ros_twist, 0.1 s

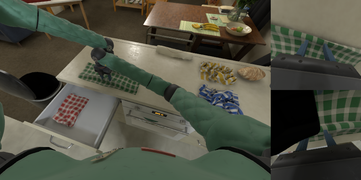R 674 219 952, 0 0 -100, -30 -95 0, 52. L 777 185 952, 0 0 -100, -30 -95 0, 51. Base. Head 0 55. Camera 132 3 1580, 57 0 -82, 0 -100 0

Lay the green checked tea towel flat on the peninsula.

right_twist: {linear: {x: -0.020, y: 0.005, z: -0.010}, angular: {x: 0.00, y: 0.00, z: 0.00}}
right_gripper: {position: 0.052}
left_twist: {linear: {x: 0.001, y: 0.000, z: -0.010}, angular: {x: 0.00, y: 0.00, z: 0.00}}
left_gripper: {position: 0.051}
cmd_vel: {linear: {x: 0.000, y: 0.000}, angular: {z: 0.00}}
head: {pan: 0.00, tilt: 0.00}
